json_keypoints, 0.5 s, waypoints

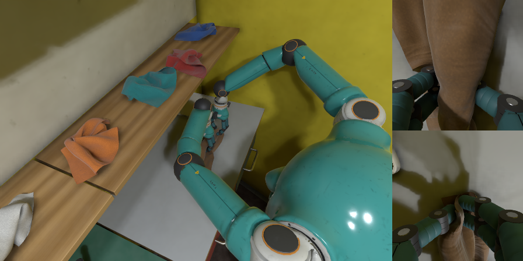R 543 -205 843, 2 11 -99, -99 -13 -4, 0, tips 0 -8 146, 12 9 147, -12 9 148. L 526 -89 841, 1 1 -100, 99 15 1, 0, tips 0 8 146, 12 -11 146, -12 -7 148. Base. Camera 50 418 1659, 50 -49 -71, -75 -66 -7
{"right": {"points": [540.5, -217.4, 962.3, 553.1, -203.3, 843.3, 533.2, -205.8, 842.6], "thumb": [0.0, -8.0, 146.3], "index": [11.5, 8.9, 147.3], "middle": [-11.5, 8.7, 147.6]}, "left": {"points": [525.4, -90.6, 960.9, 536.1, -87.6, 841.0, 516.4, -90.5, 840.9], "thumb": [0.0, 7.8, 145.9], "index": [11.5, -11.1, 146.1], "middle": [-11.5, -6.9, 147.8]}, "base": [0.0, 0.0, 0.000]}

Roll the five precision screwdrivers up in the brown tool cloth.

{"right": {"points": [540.0, -217.0, 961.2, 552.5, -203.6, 842.1, 532.7, -206.1, 841.5], "thumb": [0.0, 2.9, 141.8], "index": [11.5, 1.2, 143.7], "middle": [-11.5, -0.4, 144.0]}, "left": {"points": [525.0, -89.5, 959.1, 535.9, -87.1, 839.2, 516.2, -90.1, 839.0], "thumb": [0.0, -2.3, 141.3], "index": [11.5, -5.0, 143.8], "middle": [-11.5, 3.0, 143.8]}, "base": [0.1, 0.0, 0.000]}
